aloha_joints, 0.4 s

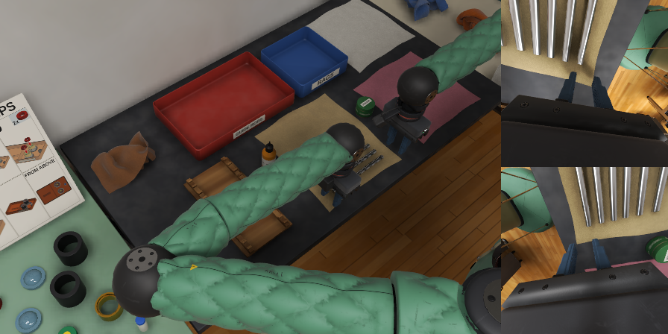R joints 84 48 -96 135 80 -86 -2, 520 -126 55, -1 0 -100, 100 0 -1, 30. L joints 82 45 -98 134 76 -84 0, 521 100 26, 0 0 -100, -100 0 0, 30. Torso joints 667. Base. Camera 106 683 1091, 46 -37 -81, -62 -78 0
[1.433, 0.781, -1.704, 2.335, 1.330, -1.472, 0.007, 0.28, 1.469, 0.840, -1.677, 2.363, 1.389, -1.495, -0.042, 0.27, 0.667, 0.000, 0.000, 0.000]

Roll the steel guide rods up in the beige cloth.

[1.427, 0.780, -1.707, 2.333, 1.321, -1.470, 0.008, 0.28, 1.422, 0.832, -1.705, 2.351, 1.322, -1.472, -0.038, 0.27, 0.667, 0.000, 0.000, 0.000]
